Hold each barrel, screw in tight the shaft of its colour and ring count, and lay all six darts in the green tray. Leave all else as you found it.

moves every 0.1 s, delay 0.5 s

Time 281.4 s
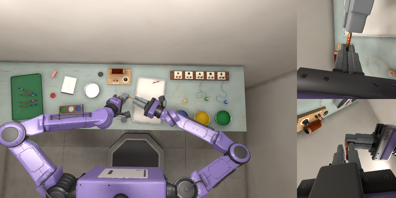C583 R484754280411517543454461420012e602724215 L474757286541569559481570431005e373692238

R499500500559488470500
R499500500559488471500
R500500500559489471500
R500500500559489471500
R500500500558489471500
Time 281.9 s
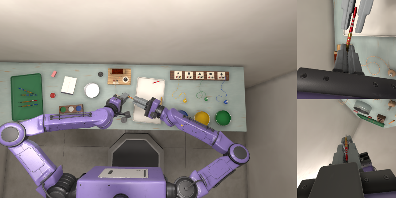C583 R484754280411517543477564427012e602725214 L474757286541570559481570431005e373692238

R500500500558488471500
R500500500559488470500
R500501500555489472500
R500500500537493482500
R500500500517497492500
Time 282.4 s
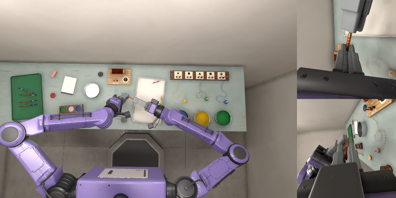C583 R484754280411517543525596515012e602726214 L474757286541569559481570431005e373692238

hold
hold
hold
R500500500477505511487
R500500499455509522500
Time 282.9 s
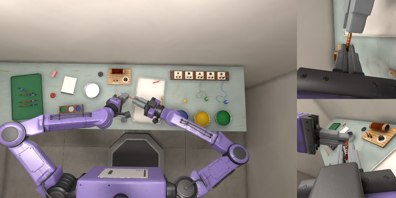C583 R484754280411518542546542579012e602727214 L474757286541569559481570431005e373692238

R500500499442511529500
R500500500440511530500
R500500500440512530500
R500500500440512529500
R500500500441512529500
R500500500441511530500
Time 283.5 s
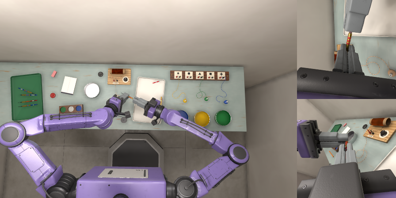C583 R484754280411518543544563564005e602726214 L474757286541569559481570431005e373692238

R500500500440511530500
R500500500440511530500
R500500500440512529500
R500500499440512529500
R500500499441512530500
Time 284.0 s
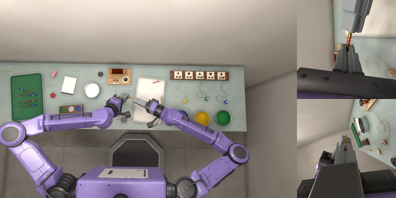C583 R484754280411518543505595471005e602725214 L474757286541570559481570431005e374692238

R500500499441512530500
R500500500440511530500
R500500500440511530500
R499500500440511529500
R499500499440512529500
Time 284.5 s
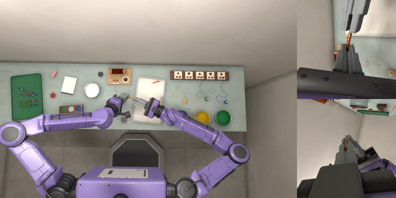C583 R484754281411517542464530412005e602724215 L474757286541570559480570431005e374692238

R500500499441512529500e500490504
R500500499441512530500
R500500499441511530500e499489505
R499500499440511530500
R499500499440511530500
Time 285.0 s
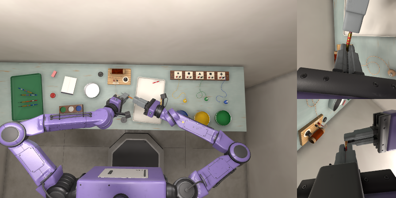C583 R484754281411517543462422451005e602722216 L474757286541570559480570431005e373692238

R499500499440511530500e500493503
R499500499440511530500
R499499500443511528500
R499500500461507519500
hold
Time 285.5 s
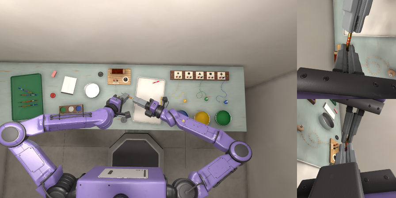C583 R484754281412517543506412547005e602719217 L474757286541570559480570431005e373692238

R500500499
hold
R500499499500500500500
hold
hold
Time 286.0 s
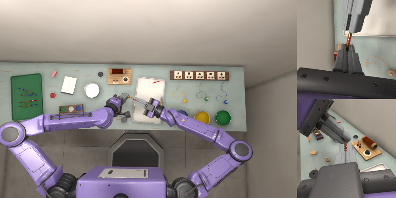C583 R483754281412518543542491590005e601716219 L474757286541569559481570431005e373692238

hold
hold
hold
hold
hold
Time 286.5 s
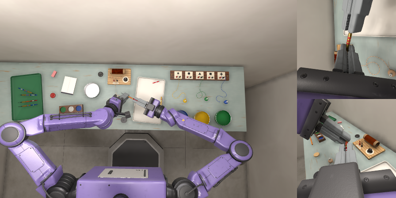C583 R484754281411518543543495590005e602716219 L474757286542569559481570431005e373692238

R499499499522496490510
R499499499544491479508
R500500499558489471500e500502499
R500500500560489470500
R500500500560488470500
R500500500560488470500
R500500500560488470500
R500500500560488470500
R500499500561488470500
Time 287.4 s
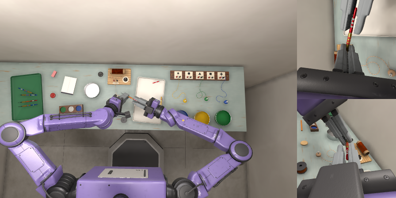C583 R483754280411517543528447580013e602717218 L474757286541570559481570431005e373692238

R500500500561488471500
R500500500560488471500
R500500500560489471500
R500500500560489470500
R500500499560489470500
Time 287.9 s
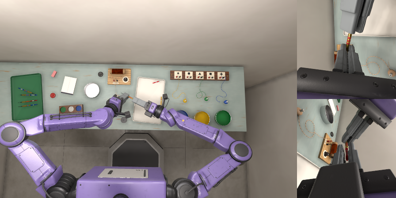C583 R483754280411517543480402498013e602718218 L474757286541570559481570431005e373692238

R500500500560488470500
R500500500560488471500
R500500500560488471500
R500500499560488470500
R500500499560488470500
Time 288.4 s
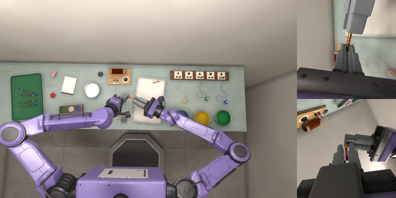C583 R483754280411517543454467417013e602723215 L474757286541570559481570431005e373692238

R500500500559488470500
R500500500559488471500
R500500500559489471500
R500500500560489471500
R500500500560489470500
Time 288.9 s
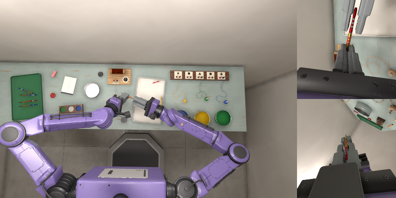C583 R483754280411517542481570431013e602725214 L474757286541570559481570431005e373692238

R499500499560488470500
R499500500556489472500
R500500500537492481500
R500500500517497491500
hold
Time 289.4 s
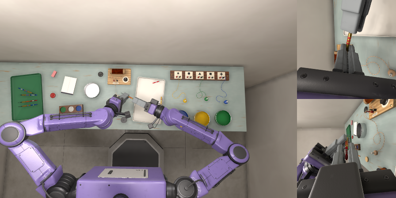C583 R483754280411517543529593523013e602726214 L474757286541570559481570431005e373692238

hold
hold
R500500500478504511487
R500500500456508522500
R500500500442511529500
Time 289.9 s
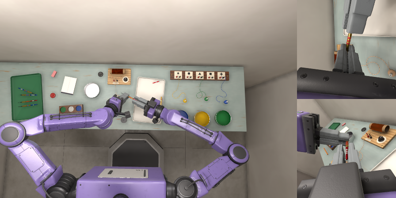C583 R483754280411518542546539580013e602726214 L474757286541569559481570431005e373692238

R500500499440512530500
R500500499439512530500
R500500499440511530500
R500500500440511530500
R500500500441511530500
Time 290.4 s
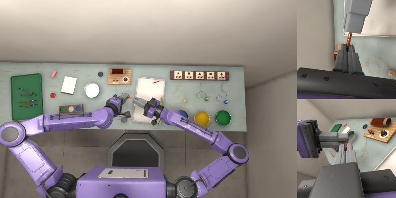C583 R483754280411518543545554571005e602726214 L474757286541570559481570431006e373692238

R500500500440512530500
R500500499440512530500
R500500499440511529500
R500500499441511530500
R499500500441511530500
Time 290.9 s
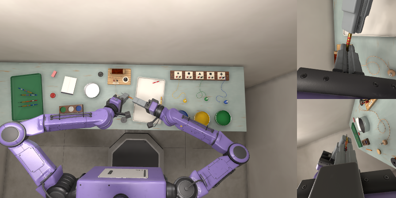C583 R483754280411517542510598480005e602725214 L474757286541570559480570431005e374692238

R499500500440512530500
R500500499440511529500
R500500499440511529500
R499500499441511530500
R499500499440512530500
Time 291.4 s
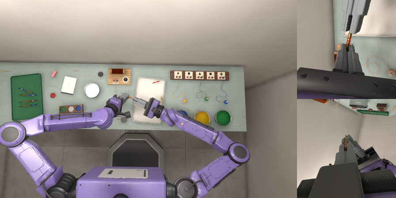C583 R483754280411517542461520410005e602724215 L474757286541570559480570431005e374691238

R499500499440512530500e499493504
R499500499440511529500
R499500499441511530500
R499500499440511530500e500495502
R499500499440511530500
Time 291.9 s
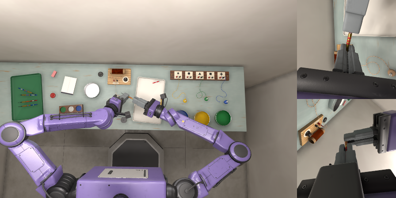C583 R483754281411517543461422451005e602721217 L474757286541570559480570431005e373691238

R499499499440511530500
R499499499440511530500
R499499499444511528500
R499500499462507519500
R499500499482503509500
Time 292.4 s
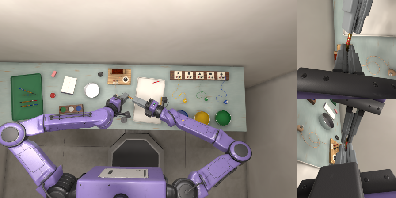C583 R483754281412517544506412547005e602719218 L474757286541570559480570431005e373692238

hold
hold
hold
R499499499521496490510
R499499499541492480508e500500500
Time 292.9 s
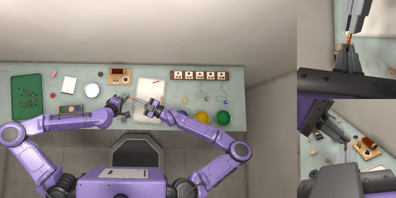C583 R483754281412518543541486590005e602718218 L474756286541569559481570431005e373692238

R500500500553490474500
R500500500554489473500
R500500500554489473500
R500500500555489473500
R500500500555489473500
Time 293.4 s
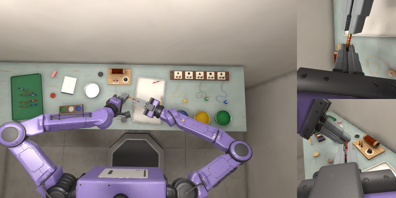C583 R483754280411518543541487590015e602718218 L474757286541570559481570431005e373692238

R500500500555489473500
R500499500555490473500e501505498
R500500500555490473500
R500500500555490473500
R500500500555489473500
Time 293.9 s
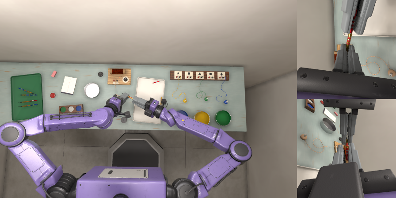C583 R483754280411517543504411545013e601718218 L474757286541569559481570431005e373692238

R500500500555489473500
R500500500555489473500
R500500499555490473500
R500500499555490473500
R500500499554489473500
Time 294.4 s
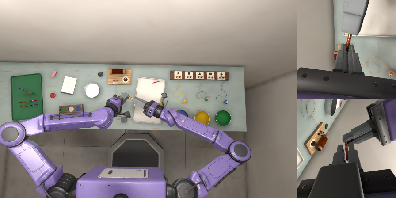C583 R483754280411517543463418457013e602721217 L474757286541570559481570431005e373692238

R500499500554489473500
R500499500554489473500
R500500500551490475500
R500500500534493483500
R500500500516497492500
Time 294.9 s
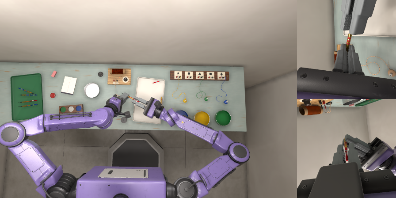C583 R483754280411517543457504410013e602724215 L474757286541570559481570431005e373692238

hold
hold
hold
R500500500477504511487
R500500500455509522500
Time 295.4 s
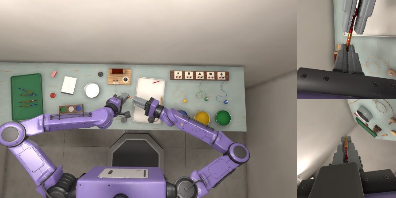C583 R483754280411517542486578439013e602725215 L474757286541569559481570431005e373692238

R499500500442512529500
R499500500440512530500
R499500499440512530500
R500500500440511530500
R499500499440511530500
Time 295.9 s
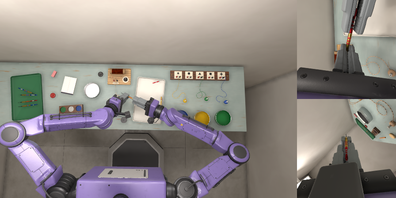C583 R483754280411517542486578439011e602724215 L474757286541569559481570431005e373692238

R499500500440511529500
R499500499440511529500
R499500499440511529500
R499500499440511530500
R499500499440511530500
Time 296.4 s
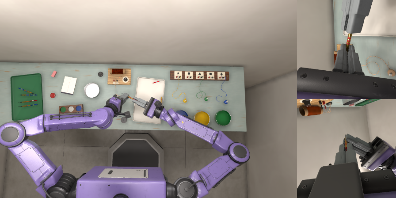C583 R483754280411517543455481413005e602723215 L474757286541570559480570431005e373692238

R498500499440511530500e500499501
R498500499440511529500
R498500498440512530500
R499500499440512530500e500498501
R499500499440511530500
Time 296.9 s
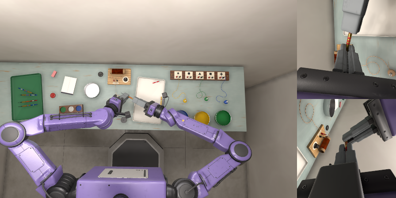C583 R483754281411517543474405484005e602719218 L474757286541570559481570431005e373691238

R499499499444510528500
R498499499462507519500
R499499499482503509500
R499500499
hold
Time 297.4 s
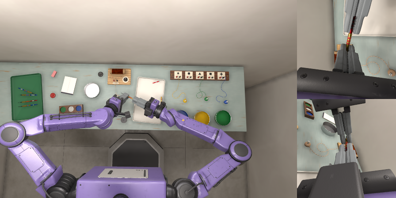C583 R483754281412517544524436573005e602719218 L474757286541570559480570431005e373691238

hold
hold
R499500500500500500511
hold
hold
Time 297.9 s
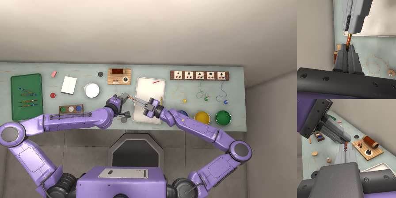C583 R483754280411518543542490590005e602718218 L474757286541570559481570431005e373692238

hold
R502499499 L497500501
R505498497 L492501504
R509499495499500497540 L482503505498499501500
R513501494498499492540e507484491 L469505504493497502500e480502483
R517506495495498482540e507483490 L455506501488494503500e472501475
